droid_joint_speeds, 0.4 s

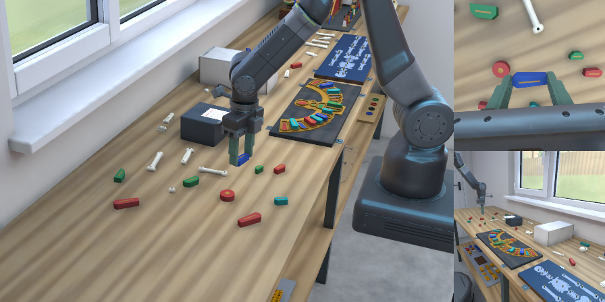R joints -19 36 104 1 39 35, 465 73 90, 0 1 -100, -30 -95 -1, 51. Torso joints 427. Base. Camera 35 1392 833, 30 -83 -47, -94 -35 3

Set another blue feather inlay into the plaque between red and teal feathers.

[0.69, -0.06, 0.14, 0.02, -0.08, -1.55, 0.62, 0.000, 0.000, 0.000, 0.000]
